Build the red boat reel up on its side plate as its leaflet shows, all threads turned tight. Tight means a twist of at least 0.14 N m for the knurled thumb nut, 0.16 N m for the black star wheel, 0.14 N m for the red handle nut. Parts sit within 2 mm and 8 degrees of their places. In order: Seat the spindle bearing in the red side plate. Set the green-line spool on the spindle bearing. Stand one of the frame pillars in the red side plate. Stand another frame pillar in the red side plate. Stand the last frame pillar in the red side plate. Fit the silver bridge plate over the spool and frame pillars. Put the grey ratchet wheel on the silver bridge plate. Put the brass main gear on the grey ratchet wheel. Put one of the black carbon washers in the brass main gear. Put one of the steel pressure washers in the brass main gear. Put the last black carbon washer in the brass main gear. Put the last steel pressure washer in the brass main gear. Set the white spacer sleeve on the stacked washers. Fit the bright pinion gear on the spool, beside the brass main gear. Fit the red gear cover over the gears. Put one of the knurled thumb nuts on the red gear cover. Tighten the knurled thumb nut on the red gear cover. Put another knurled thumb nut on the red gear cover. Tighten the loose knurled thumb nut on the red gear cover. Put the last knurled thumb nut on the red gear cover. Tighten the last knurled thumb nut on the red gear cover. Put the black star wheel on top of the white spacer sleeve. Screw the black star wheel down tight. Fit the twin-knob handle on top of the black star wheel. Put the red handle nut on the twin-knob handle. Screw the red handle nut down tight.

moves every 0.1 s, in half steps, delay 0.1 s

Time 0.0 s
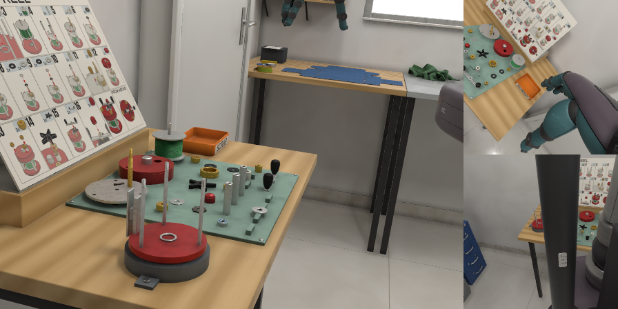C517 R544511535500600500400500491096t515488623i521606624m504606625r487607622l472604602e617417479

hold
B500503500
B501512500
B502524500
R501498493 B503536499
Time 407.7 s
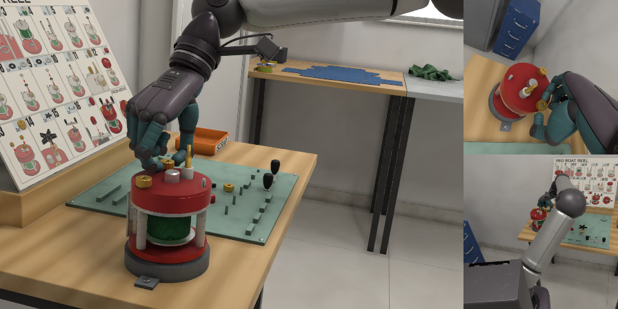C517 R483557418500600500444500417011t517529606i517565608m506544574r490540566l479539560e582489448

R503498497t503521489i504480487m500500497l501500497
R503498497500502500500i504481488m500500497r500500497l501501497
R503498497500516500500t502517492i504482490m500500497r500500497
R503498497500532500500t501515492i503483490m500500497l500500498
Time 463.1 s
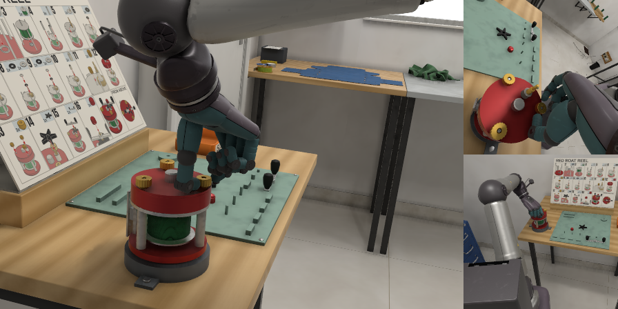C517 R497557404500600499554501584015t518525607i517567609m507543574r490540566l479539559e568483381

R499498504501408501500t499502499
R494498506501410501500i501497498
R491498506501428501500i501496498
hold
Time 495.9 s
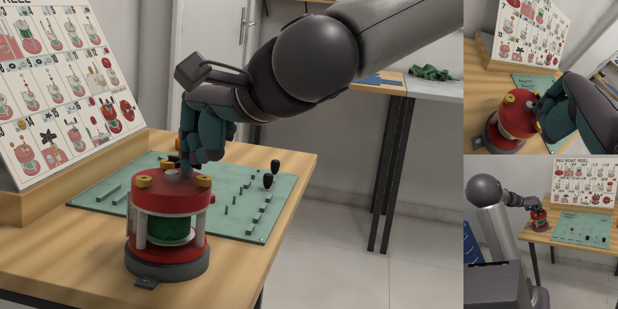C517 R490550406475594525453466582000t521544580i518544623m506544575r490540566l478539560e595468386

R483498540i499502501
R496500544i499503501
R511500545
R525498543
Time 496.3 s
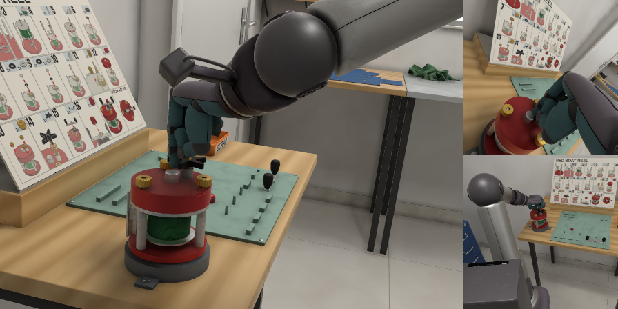C517 R486550410475594525453466582000t521544580i519541621m506544575r490540566l478539560e592469386

R538498536
R551498531i499504502
R555498516i499502501
R547500493
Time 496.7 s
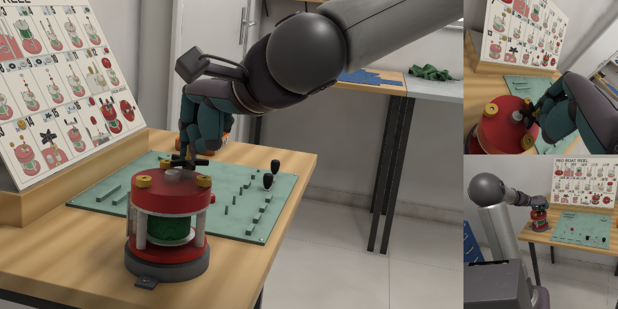C517 R491549416475594525454466582000t521544580i517547624m506544575r490540566l478539560e595467388

R537502478i500498499
R527500468i501496498
R514498460i501495498
R502498459i502490496
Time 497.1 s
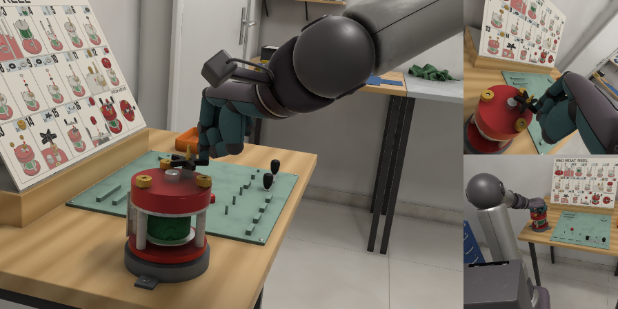C517 R496550412475594525454466582000t521544580i517549624m506544575r490540566l478539560e600466390

R487500462i501494498
R478500466i502490496
R468498479i501493497
R462498490i501493497
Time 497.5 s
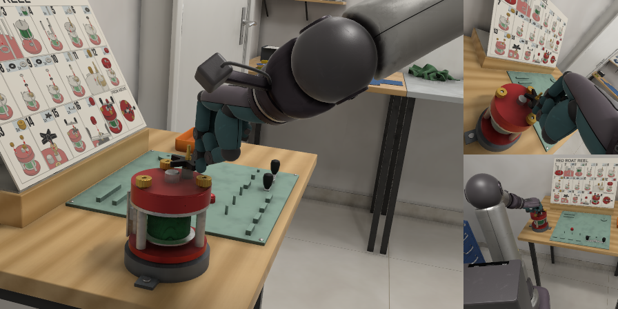C517 R494550406475594525454466582000t521544580i519540621m506544575r490540566l478539560e598467388

R460498505i499500500
R465498518i499506503
R474500531i499507503
R483498537i499507503
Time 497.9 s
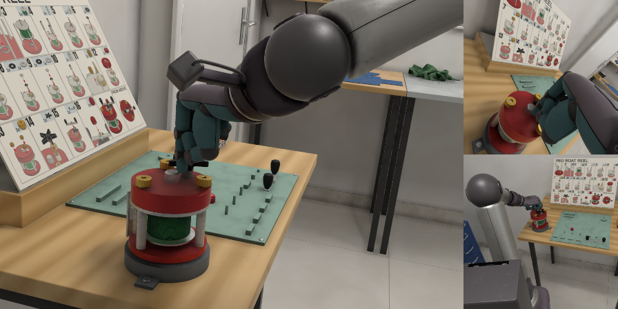C517 R488550407475594525453466582000t521544580i518541622m506544575r490540566l478539560e593468386

R496500541
R505500545i499504502
R521498544i499504502
R534498540i499505502
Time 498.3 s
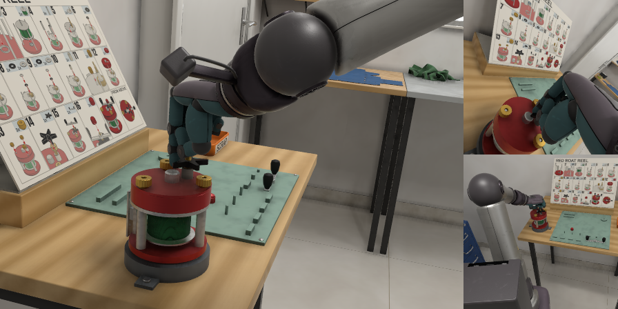C517 R486550411475594524453466581000t521544580i518542622m506544575r490540566l478539560e592468387

R545498528i498507502
R548498512i499505501
R545500495
R540500480i499504501
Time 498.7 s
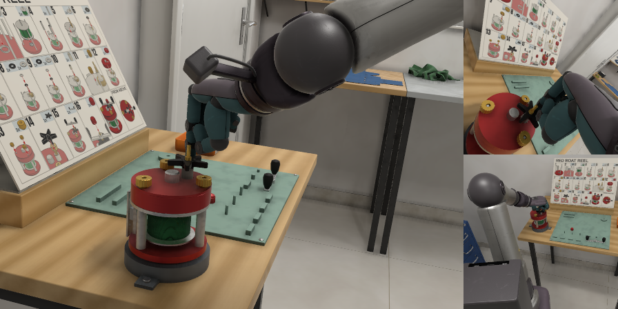C517 R492549415475594525454466582000t521544580i517549625m506544575r490540566l478539560e596467389

R530500470
R519498462
R504500459i500501500
R492500460i500499500
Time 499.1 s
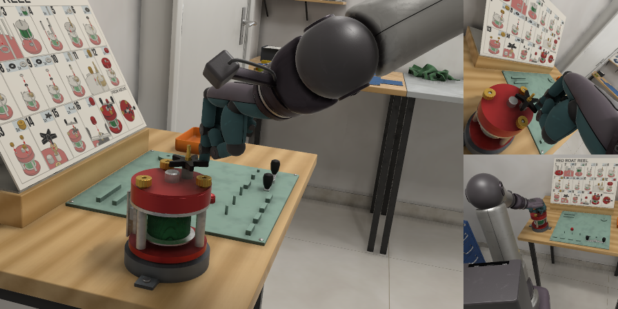C517 R497550411475594525454466582000t521544580i516552626m506544575r490540566l478539560e600466389

R478500466
R469498474i500498500
R463498489i500497499
R462498501
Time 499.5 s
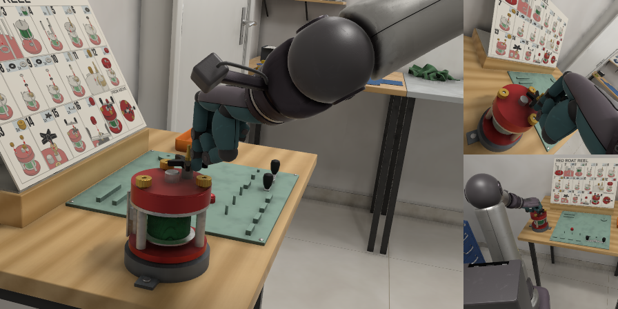C517 R494550406475594525454466582000t521544580i517550625m506544575r490540566l478539560e597467387

R466500514
R476500518i499500500
R484498515i500501500
R493498510
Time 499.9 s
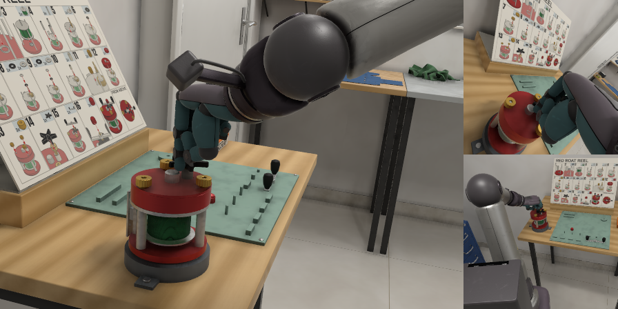C517 R488550407475594525453466582000t521544580i518546624m506544575r490540566l478539560e593468386

Ri500501501
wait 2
Ri499503501
R501498507i499504502
R501498510i499505502
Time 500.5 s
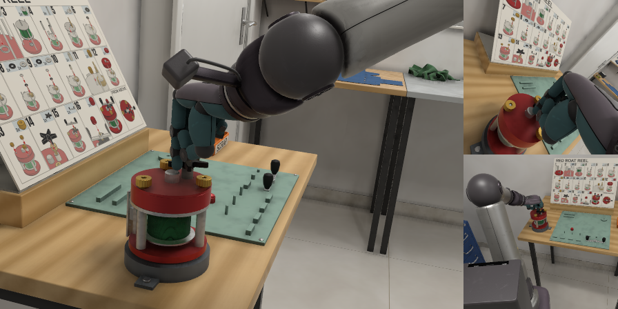C517 R488550407475594525453466582000t521544580i518543623m506544575r490540566l478539560e592469386

R501498516
R500498520i499506502
R501498521i498508502
R503500523
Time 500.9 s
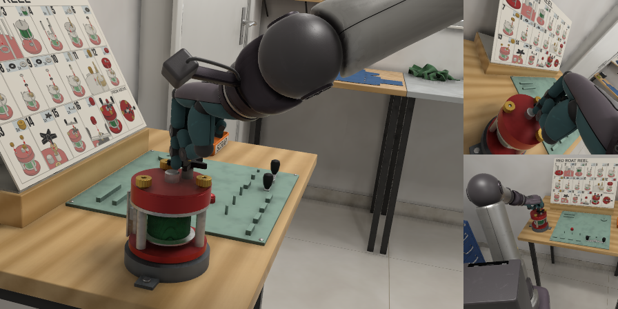C517 R487550408475594525453466582000t521544580i518543623m506544575r490540566l478539560e593468386

R506500523
R507500524i498510503
R511500526i498509503
R503498500500500500500i498508503
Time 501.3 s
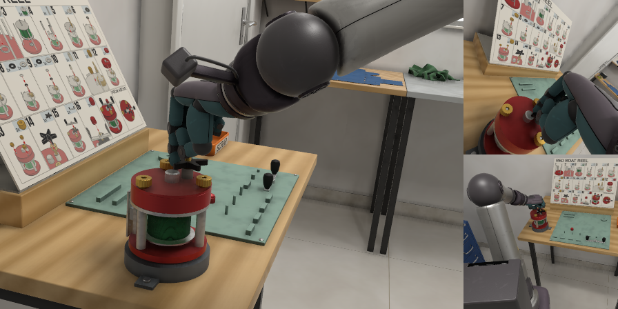C517 R487550410475594525453466581000t521544580i518545623m506544575r490540566l478539560e593468387

Ri499502501
Ri500499500
hold
Ri500495499
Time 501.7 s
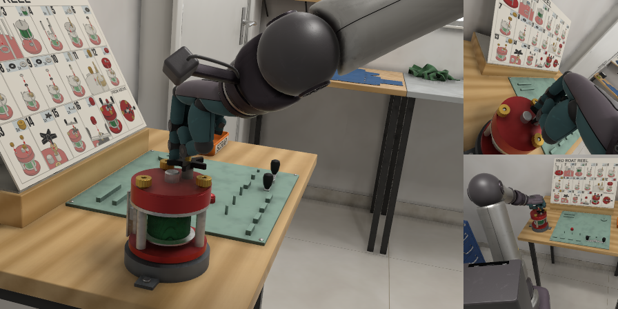C517 R487549411475594525453466582000t521544580i516554626m506544575r490540566l478539560e593468387

Ri501494498
Ri501493498
R504500501
R507500504i501492497
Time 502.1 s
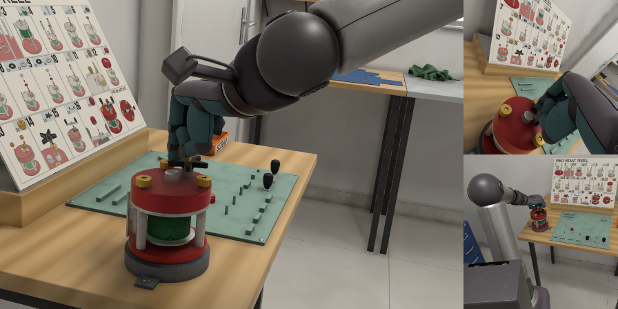C517 R487549410475594525453466581000t521544580i517551625m506544575r490540566l478539560e592468387

R510500510i501491497
R510500513i502491496
R511500514i502490496
R514500514i502490496
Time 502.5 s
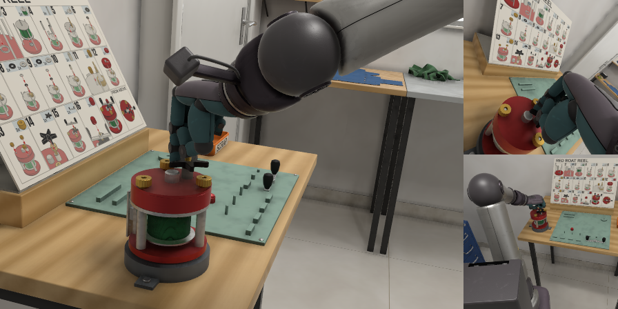C517 R487549411474594524453466581000t521544580i517548625m506544575r490540566l478539560e593468387

R514500514i501491496
Ri501489495
Ri501490495
Ri501489495
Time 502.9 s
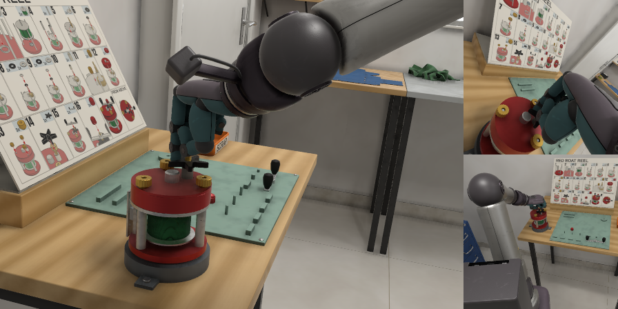C517 R487550412474594524453466581000t521544580i518546624m506544575r490540566l478539560e594468387

hold
Ri502488494
hold
R510500504i500489495
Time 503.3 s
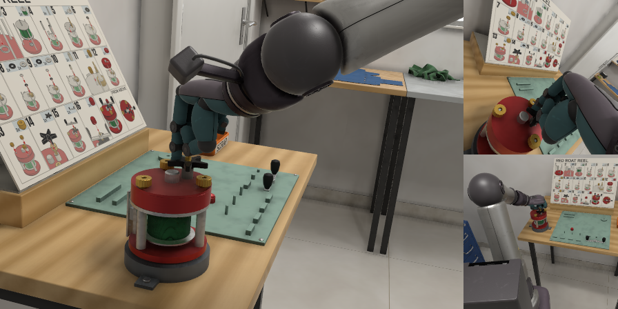C517 R488550413474594524453466581000t521544580i520546624m506544575r490540566l478539560e594468387

R516500507i503487494
R518500510i503487494
R521500510i503486493
R523500509
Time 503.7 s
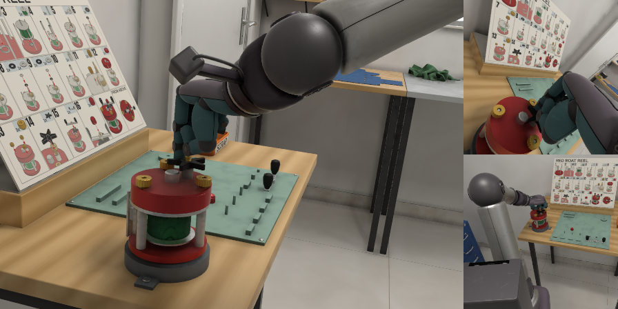C517 R488550413474593524453466581000t521544580i517547624m506544575r490540566l478539560e594468388

R524500504
R523498500i503487494
R521498496
R521498493
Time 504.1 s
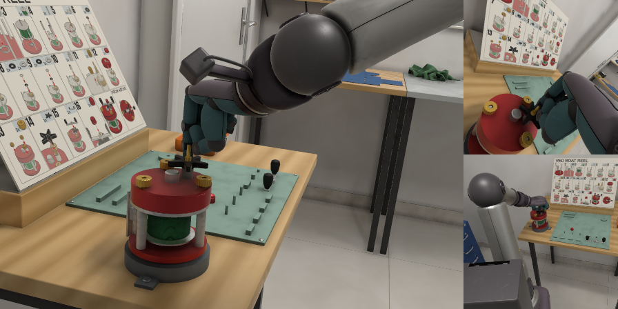C517 R491550415475594525453466582000t521544580i517546624m506544575r490540566l478539560e596467388

R518498490i503487494
R517498489i503487494
R517498486
R517498486
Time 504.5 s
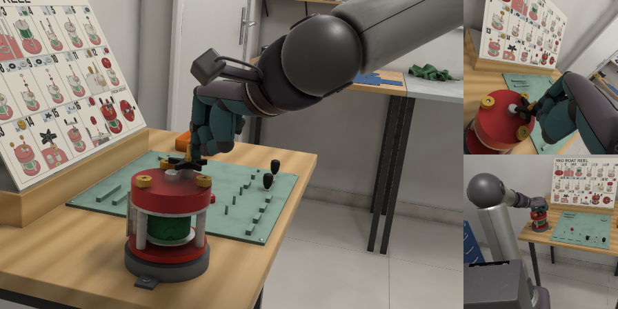C517 R493550414475594525453466582000t521544580i517547624m506544575r490540566l478539560e598466389

R517498483i503486493
R499498501500500500500i503486493
Ri503485493
R496498504i502488495
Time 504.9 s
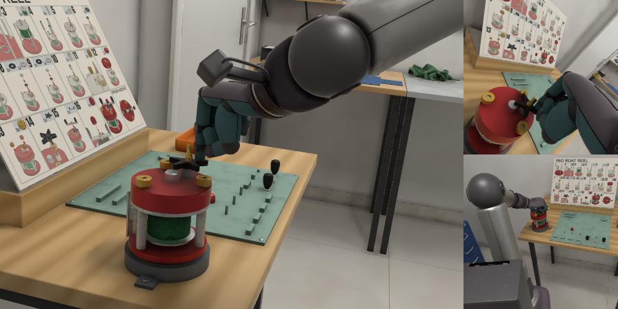C517 R495550414475594525454466582000t521544580i517550625m506544575r490540566l478539560e599466389

hold
Ri502490495
hold
R501498496
R503496492i501491496
R506496489
